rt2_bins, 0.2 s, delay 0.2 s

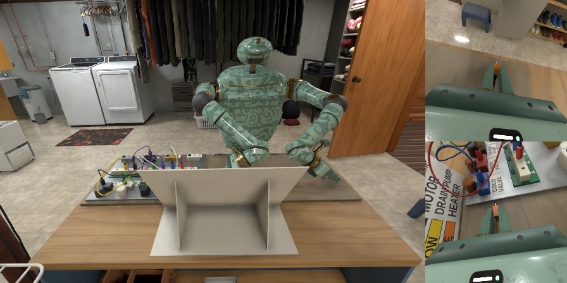R 537 -240 44, -4 -81 -59, -100 5 0, 12. L 579 241 43, 8 80 -59, 100 -9 1, 12. Base. Camera 1207 -285 537, -90 5 -43, 7 100 -3

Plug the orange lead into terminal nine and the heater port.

0 122 131 145 172 120 122 255 117 114 145 87 108 157 255 128 128 128
